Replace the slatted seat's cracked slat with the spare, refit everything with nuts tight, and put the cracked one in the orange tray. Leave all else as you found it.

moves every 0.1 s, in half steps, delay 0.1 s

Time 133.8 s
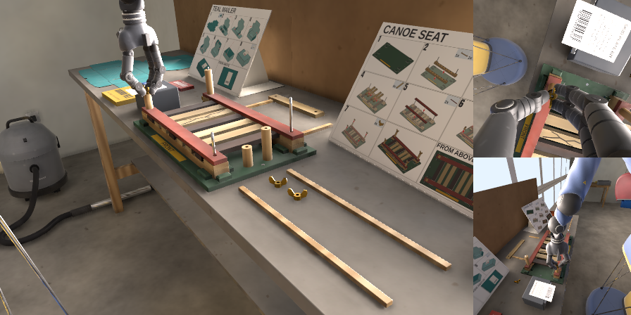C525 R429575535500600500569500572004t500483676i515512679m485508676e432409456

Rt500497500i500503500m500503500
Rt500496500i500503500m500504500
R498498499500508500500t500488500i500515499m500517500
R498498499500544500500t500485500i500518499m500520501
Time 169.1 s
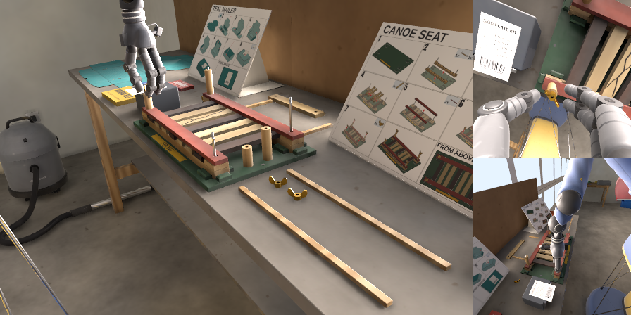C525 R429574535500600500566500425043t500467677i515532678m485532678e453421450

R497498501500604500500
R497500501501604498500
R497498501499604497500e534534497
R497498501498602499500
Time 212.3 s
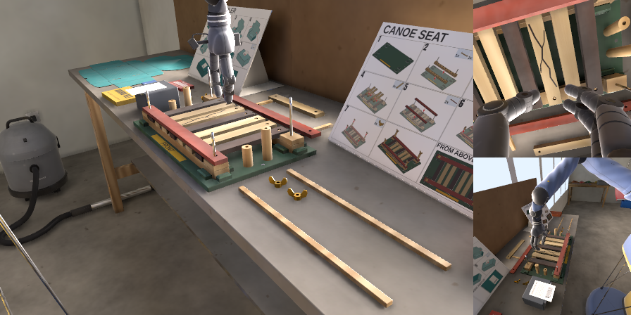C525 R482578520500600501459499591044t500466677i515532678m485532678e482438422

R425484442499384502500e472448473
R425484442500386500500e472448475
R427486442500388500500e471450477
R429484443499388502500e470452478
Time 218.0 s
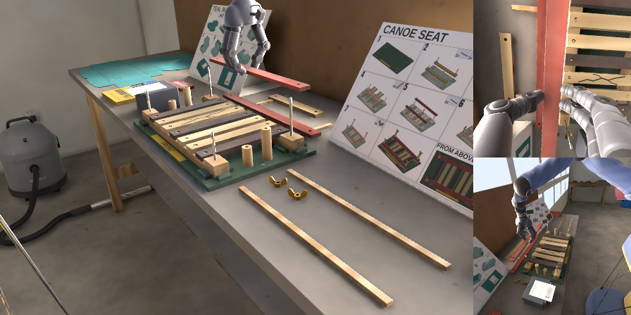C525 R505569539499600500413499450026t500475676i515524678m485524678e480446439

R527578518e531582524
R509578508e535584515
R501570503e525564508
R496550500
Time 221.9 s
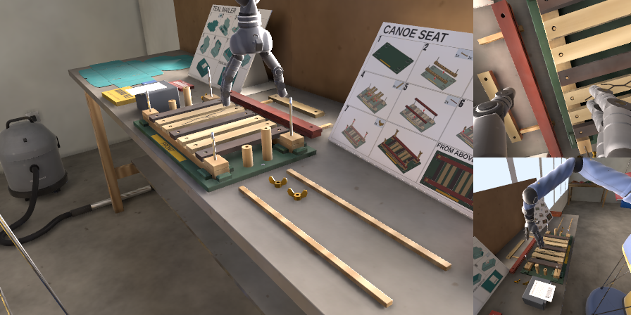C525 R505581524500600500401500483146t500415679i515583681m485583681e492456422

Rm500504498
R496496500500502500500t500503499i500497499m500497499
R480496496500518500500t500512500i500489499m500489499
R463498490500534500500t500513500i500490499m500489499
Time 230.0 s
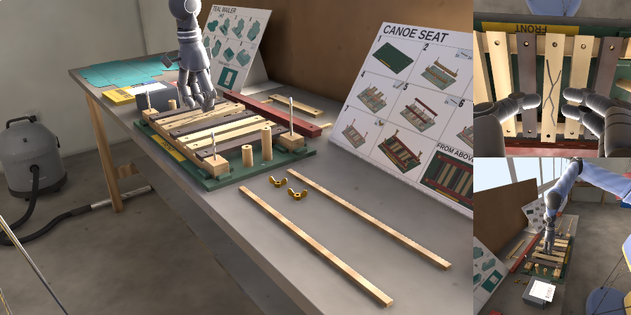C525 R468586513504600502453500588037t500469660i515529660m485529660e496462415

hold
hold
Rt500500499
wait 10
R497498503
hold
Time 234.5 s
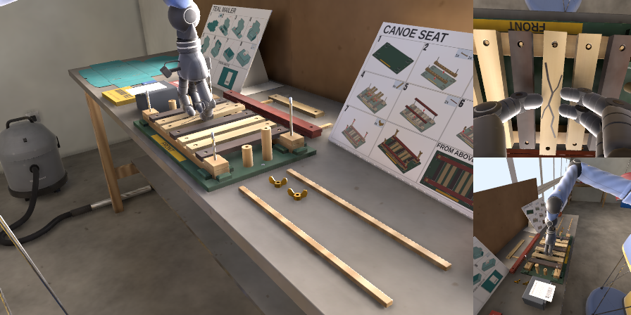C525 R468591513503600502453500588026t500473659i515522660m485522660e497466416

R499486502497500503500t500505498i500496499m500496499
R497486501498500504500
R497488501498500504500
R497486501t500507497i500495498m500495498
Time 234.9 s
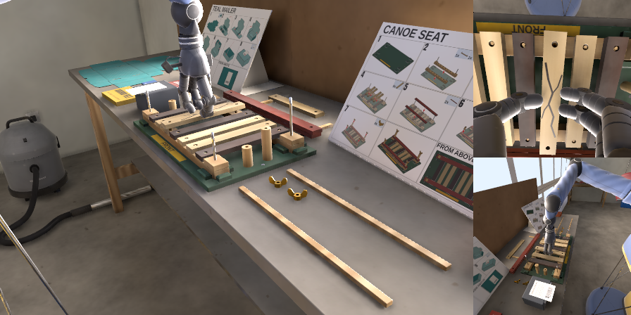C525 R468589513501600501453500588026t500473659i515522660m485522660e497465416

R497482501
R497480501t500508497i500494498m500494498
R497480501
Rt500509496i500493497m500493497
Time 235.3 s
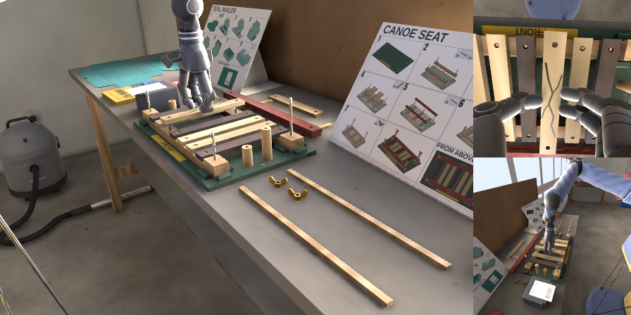C525 R468586513500600500452500588026t500474659i515522661m485522661e496463415

R498494499
hold
hold
hold
R507486483
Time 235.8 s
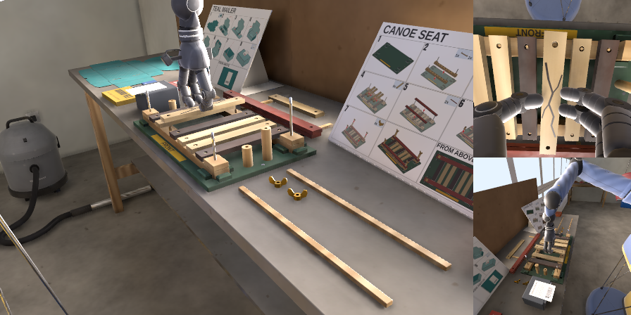C525 R468585513500600500453500588026t500474659i515522661m485522661e496462415

R520476463
R535464443e505480433
R541460435500498500500e503476423
R545456432e503478416
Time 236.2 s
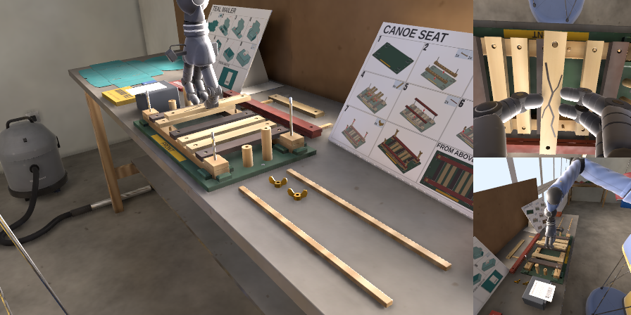C525 R475579502500600500452500588026t500474659i515522661m485522661e497458402

R543456429e501482416
R543454429e497480416
R545454430498498499500e492478418
R543456429e480454426
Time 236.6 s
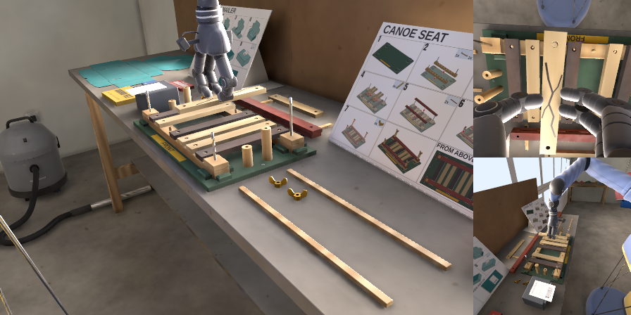C525 R485570487500600501451499587026t500474659i515522661m485522661e496453384

R544456428e475452426
R546456424e480470420
R546466418498498499500e487494414
R551478407e488504406
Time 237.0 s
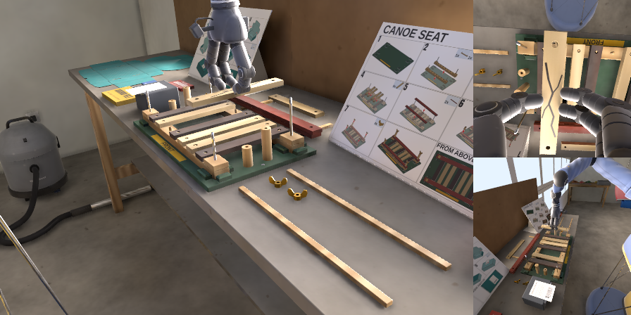C525 R495562471500600500450500587026t500474659i515522661m485522661e492446366

R551490396e487514399
R549496391e486520396
R546504389e485526398
R542516392e485532402
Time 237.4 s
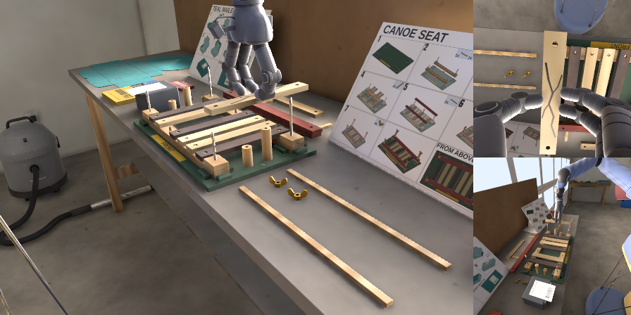C525 R506562448500600501450500587026t500474659i515522661m485522661e488450344

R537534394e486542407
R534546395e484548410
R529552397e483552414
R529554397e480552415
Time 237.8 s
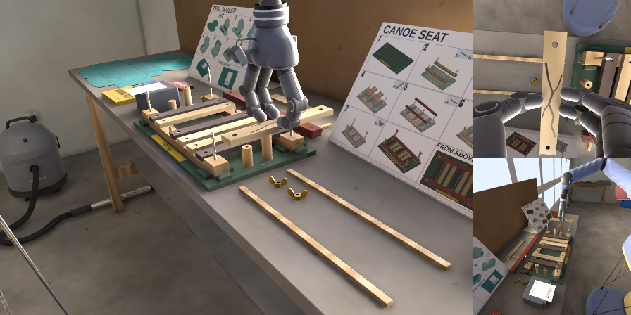C525 R513570429500600500450500587026t500474659i515522661m485522661e486457330

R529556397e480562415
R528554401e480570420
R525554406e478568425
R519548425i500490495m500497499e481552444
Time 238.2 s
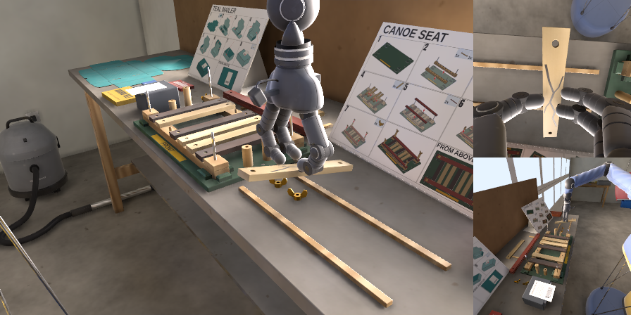C525 R520584405500600500450500587021t500476658i515523661m485516658e480472308

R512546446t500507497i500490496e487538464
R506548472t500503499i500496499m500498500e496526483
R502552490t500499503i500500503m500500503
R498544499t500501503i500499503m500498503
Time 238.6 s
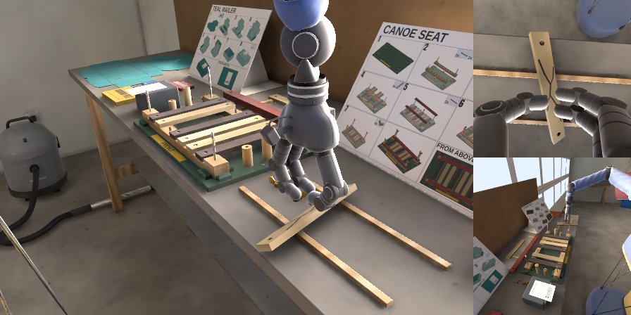C525 R522593398500600500450500587008t500483655i515514657m485514658e479477304

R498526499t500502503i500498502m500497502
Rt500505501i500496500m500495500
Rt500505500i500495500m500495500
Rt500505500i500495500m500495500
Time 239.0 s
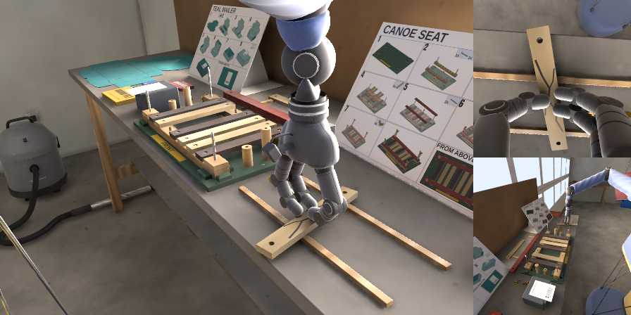C525 R522598397500600500450501587001t500487659i515511660m485510660e480480304

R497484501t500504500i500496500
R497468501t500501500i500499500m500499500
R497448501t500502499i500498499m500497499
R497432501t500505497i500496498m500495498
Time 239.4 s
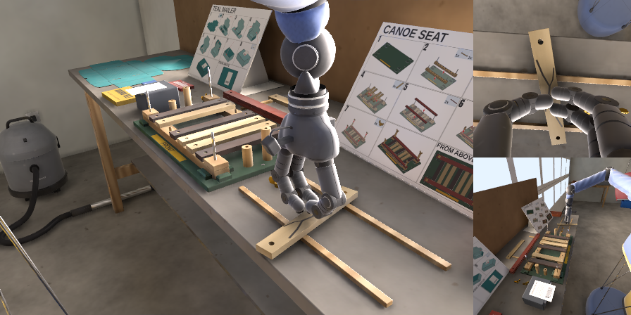C525 R522593397501600500450500587000t500490658i515508660m485507660e478478303

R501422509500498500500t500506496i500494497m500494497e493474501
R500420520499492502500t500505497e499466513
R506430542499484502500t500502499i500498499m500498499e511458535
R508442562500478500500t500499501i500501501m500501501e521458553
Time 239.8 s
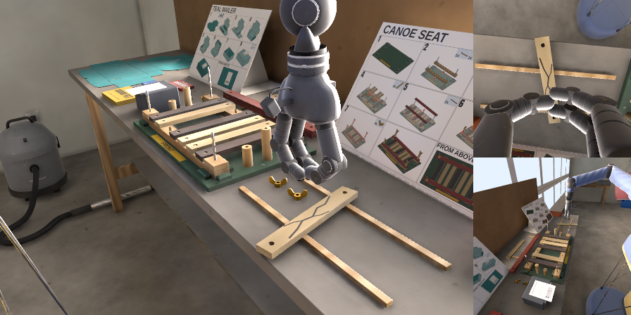C525 R523579400500600500447500585000t500492657i515505658m485504659e477474304

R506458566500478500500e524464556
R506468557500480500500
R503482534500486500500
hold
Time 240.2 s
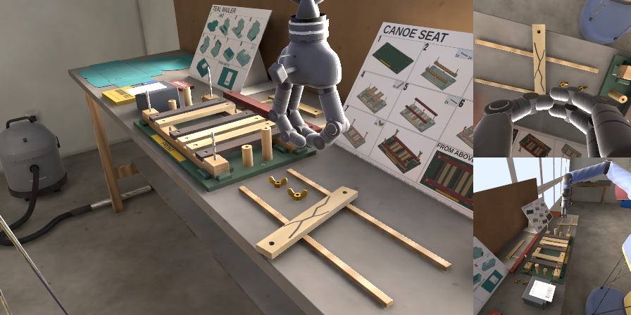C525 R525571413500600500434500575000t500491658i515506659m485505660e482464316

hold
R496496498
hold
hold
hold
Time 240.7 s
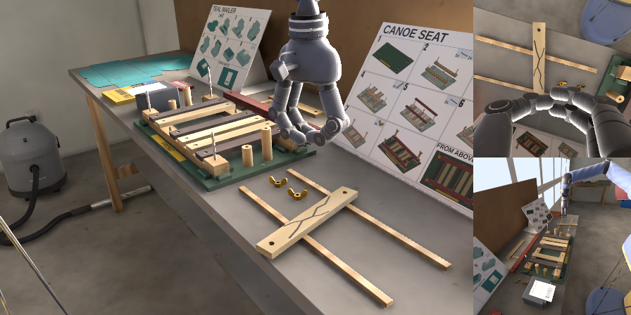C525 R525571413500600500434500575000t500491658i515506659m485505660e482465316

Rt500495505i500504504m500505504
Rt500475518i500524518m500523517
Rt500446523i500552524m500551523
Rt500433514i500565516m500565516
Rt500445501i500557501m500558502
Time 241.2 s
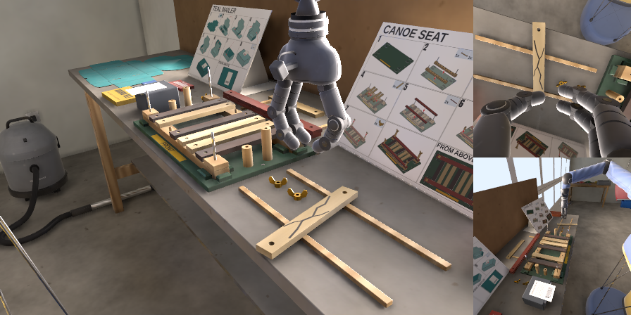C525 R525571413500600500434500575066t500453680i515542682m485541682e482465316

Rt500469495i500535494m500536494
Rt500487496i500518495m500518495
Rt500494498m500508497
R497496503t500499499i500501499m500501499
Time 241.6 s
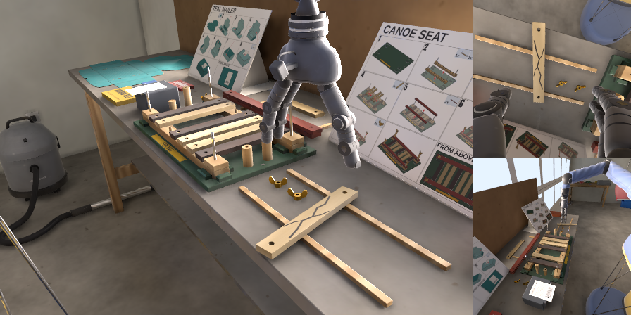C525 R525571413500600500434500575152t500410677i515589679m485589679e482465316

R499492522500494500500t500509499i500490499m500490499
R504484547500488500500t500512500i500489500m500489500
R506478572500480500500t500512499i500490499m500489499
R507474586500476500500t500509500i500489500m500489500e525468578
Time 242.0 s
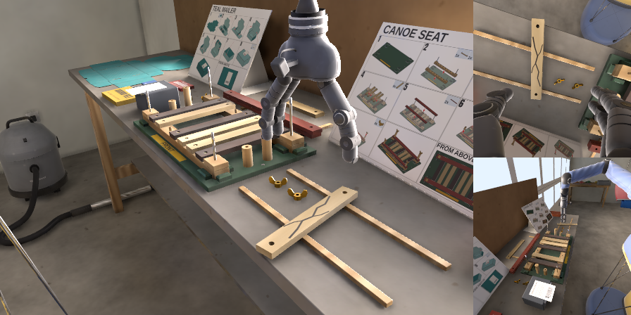C525 R525569419500600500430500571137t500419677i515579679m485579678e485462323

R507474590500474500500t500507500i500489500m500489500e523466584
R509472591501474498500t500505500i500489500m500488500e522472581
R506474592501474498500t500505500i500489500m500489500e521476583
R506476592500474500500t500507500i500489500m500488500
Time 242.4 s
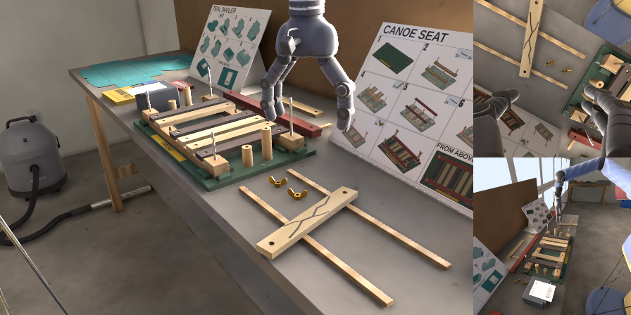C525 R527564437500600500417500556115t500428677i515566678m485565678e489454342

R508480593500472500500t500508500i500489500m500488500
R507486595503472499500t500509500i500489500m500488500
R507492595503472499500t500509500i500488500m500488500e515490587
R508494593501474498500t500509500i500488500m500488500e511488592
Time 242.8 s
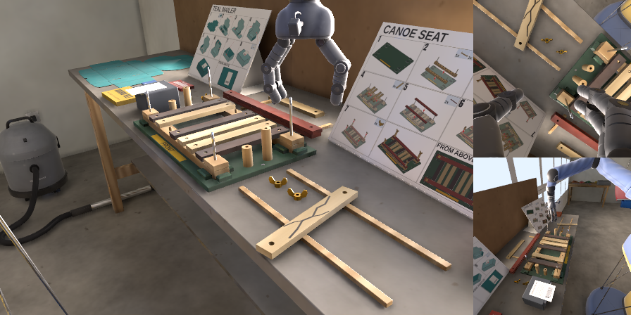C525 R529562455500600500409500541094t500436677i515554678m485552678e492451356

R507496595501474498500t500509500i500488500m500488500
R507498595501474498500t500509500i500488500m500488500
R508500593502474501500t500510500i500489500m500495500
R508504593502472501500t500511500i500494500m500495500
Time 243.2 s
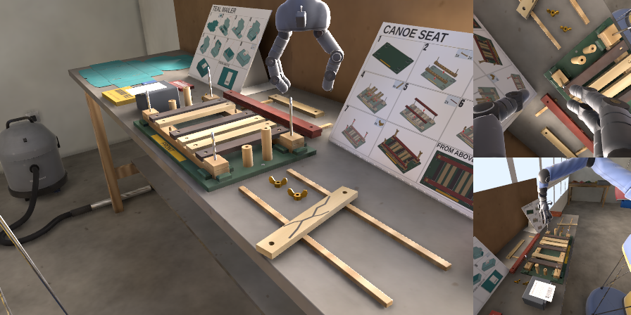C525 R532561477500600499402500520066t500449677i515538678m485536678e494449380

R508510593501472498500t500512500i500496500m500497500e500506596
R506516592501474498500t500512500e497508597
R506524592501474498500t500502499i500497499m500496499
R506530587501474498500t500502500i500500499m500499500
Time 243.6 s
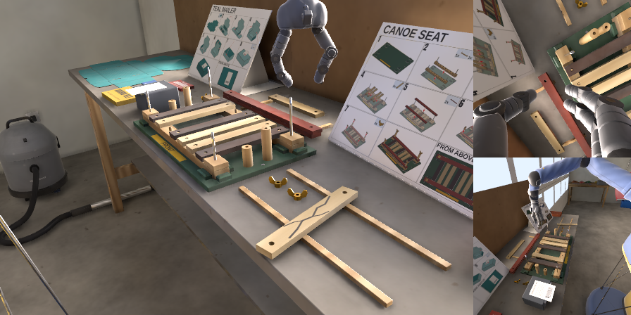C525 R534564494500600499400500503049t500462677i515533678m485533678e494449396

R506532587503474499500t500503500
R507532586503476499500i500501500
R508532586501476498500
R506534587501476498500
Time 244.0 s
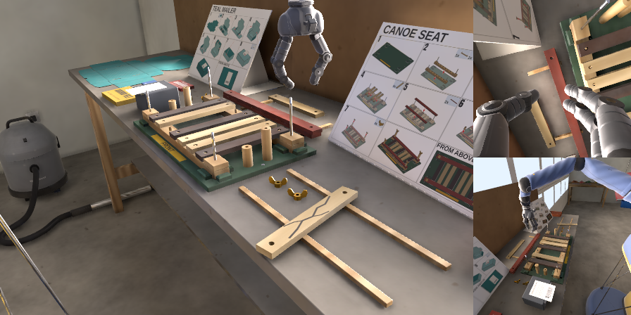C525 R536571514499600500402499482044t500466677i515532678m485532678e492456420

R505534589501474498500e481536601
R506534587501474498500e480544598
R508532588501474498500e480560596
R507534584501476498500e479568595
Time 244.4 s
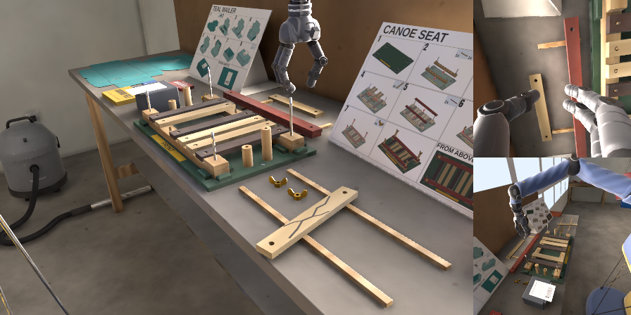C525 R538579533499600499407499464044t500466677i515533678m485532678e488464441

R506530577503478499500e473554588
R504522563501482498500e469542576
R500510539502488496500
hold
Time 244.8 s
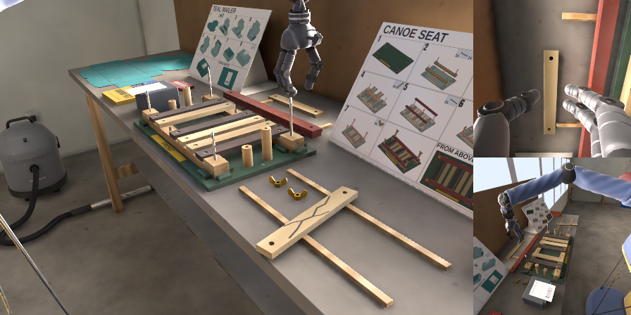C525 R540585547499600499412499452044t500466677i515533678m485532678e483471454

hold
hold
hold
hold
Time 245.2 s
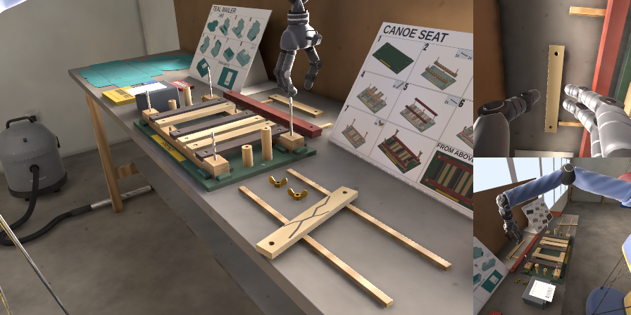C525 R540585549500600500413500450044t500466677i515533678m485532678e483472455

hold
hold
hold
hold
hold
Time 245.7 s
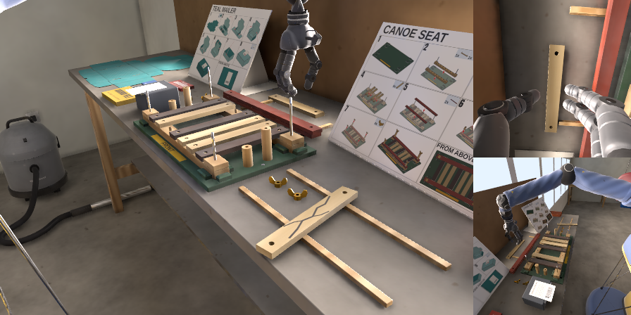C525 R540585549501600500413501450044t500466677i515533678m485532678e483472455

R499498497
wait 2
R496498500
hold
R496504500
R492520503
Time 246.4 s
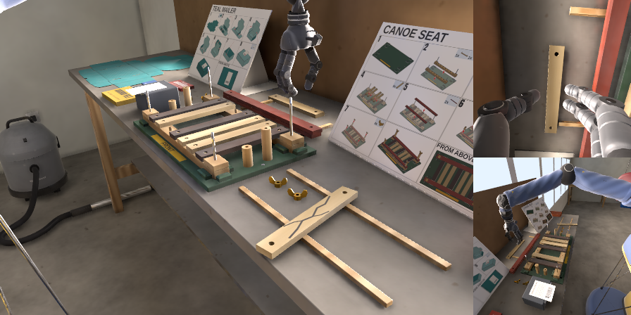C525 R540586548501600500413501450044t500466677i515533678m485532678e483472455

R488536503
R487542505
R489534504500502500500e506544511
R493526501e507544509
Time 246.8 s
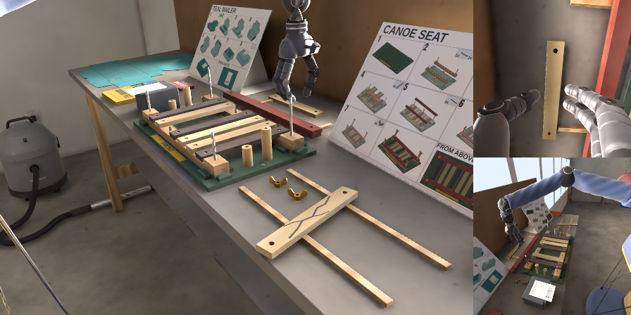C525 R538593549500600500413500450044t500466677i515533678m485532678e484478456

R496522498e506538507
R497518501
R495514502
R496506500
